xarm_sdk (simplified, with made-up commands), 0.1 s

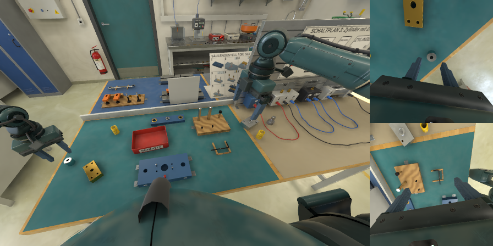R 444 -304 234, 1 0 -100, -100 -8 -1, 110. L 457 443 78, 0 0 -100, -51 86 0, 48. Base. Head -10 45. Camera 110 -13 522, 70 -12 -71, -17 -99 0
right.set_servo_cartesian([443.5, -304.1, 233.8, -179.2, 0.2, -85.4])
right.set_gripper_position(850)
left.set_servo_cartesian([457.5, 442.6, 77.6, -179.7, -0.1, -149.5])
left.set_gripper_position(374)
base.move(0.0, 0.0, 0.0)
head.move(-9.9, 45.0)

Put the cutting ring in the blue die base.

right.set_servo_cartesian([443.0, -304.6, 232.8, -179.3, 0.3, -85.5])
left.set_servo_cartesian([457.3, 441.6, 78.6, -179.8, 0.1, -149.6])
base.move(-0.1, 0.1, 0.0)
